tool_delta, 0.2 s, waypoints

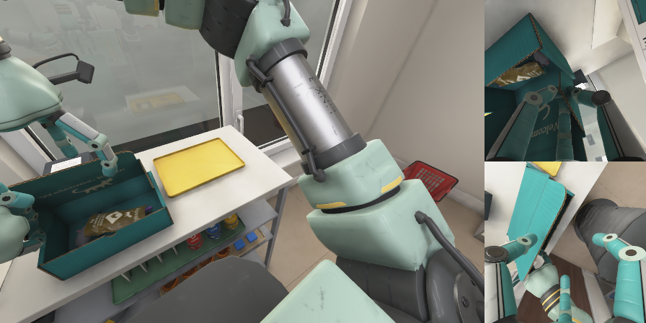R -259 190 202, 1 100 2, 56 1 -83, 96, tips 0 -56 146, 48 28 147, -49 28 147. L -410 329 186, -40 72 57, -83 -2 -55, 0, tips 0 9 146, 6 -4 146, -4 -4 146. Base. Camera 1288, 0 65 76, 100 0 0

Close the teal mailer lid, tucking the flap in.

R486501508500499500501t500500501i500500500m499500500 L500500501500500500520t500480488i476514480m523515480 B500500500
